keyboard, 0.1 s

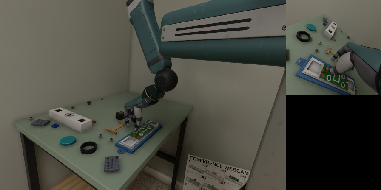R -23 274 523, -4 100 -2, -77 -2 64, 12, tips 15 28 124, 16 65 125, 6 43 74. Base. Camera 1133, 2 26 96, 100 -8 0

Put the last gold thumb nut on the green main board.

> a17 f2 w13 e1 j1 z3
